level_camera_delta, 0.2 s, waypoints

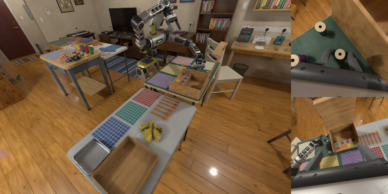R 251 232 1170, 47 80 -38, -63 0 -78, 110. L 545 701 1180, 4 87 -50, -100 0 -7, 52. Base. Camera 728, -4 63 77, 100 7 0

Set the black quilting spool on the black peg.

R500500500 L500504498500500500500
